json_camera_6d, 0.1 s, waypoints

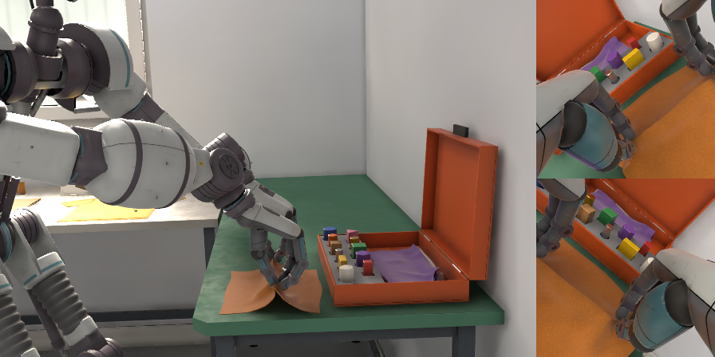R 20 200 1153, 4 98 18, 98 -8 18, 0, tips 22 49 152, 30 68 154, 6 67 153. L 13 170 1318, 4 98 18, -99 1 16, 0, tips 21 -51 151, 30 -68 154, 6 -65 153. Camera 461, -4 -98 -18
{"right": {"position": [0.020, 0.200, 1.153], "rotation": [-0.188, -0.170, 0.967, 0.981, -0.076, 0.178], "gripper": 0.000, "thumb": [0.022, 0.049, 0.152], "index": [0.030, 0.068, 0.154], "middle": [0.006, 0.067, 0.153]}, "left": {"position": [0.013, 0.170, 1.318], "rotation": [-0.160, 0.182, -0.970, -0.986, 0.007, 0.164], "gripper": 0.000, "thumb": [0.021, -0.051, 0.151], "index": [0.030, -0.068, 0.154], "middle": [0.006, -0.065, 0.153]}}

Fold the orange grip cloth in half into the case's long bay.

{"right": {"position": [0.017, 0.174, 1.148], "rotation": [-0.189, -0.168, 0.968, 0.981, -0.067, 0.180], "gripper": 0.000, "thumb": [0.022, 0.056, 0.150], "index": [0.030, 0.062, 0.152], "middle": [0.006, 0.066, 0.152]}, "left": {"position": [0.014, 0.143, 1.313], "rotation": [-0.160, 0.184, -0.970, -0.986, 0.016, 0.166], "gripper": 0.001, "thumb": [0.023, -0.057, 0.149], "index": [0.030, -0.062, 0.152], "middle": [0.006, -0.065, 0.153]}}
